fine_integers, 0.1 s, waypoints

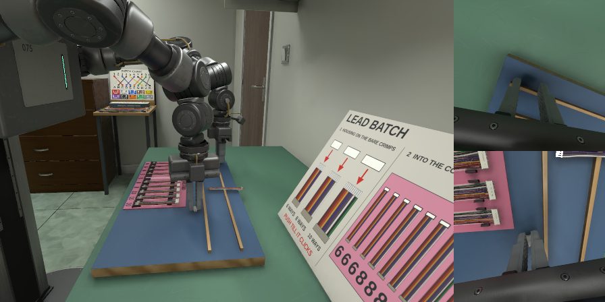R 554 -183 36, 0 1 -100, 96 28 0, 7. L 607 154 46, 0 0 -100, 31 -95 0, 28. Camera 625 -760 339, 1 96 -28, 100 0 2
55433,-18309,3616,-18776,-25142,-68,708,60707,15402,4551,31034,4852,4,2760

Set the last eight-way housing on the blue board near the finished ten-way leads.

55435,-18317,3222,-18989,-25024,-20,2208,60696,15425,4552,31027,4852,7,2760
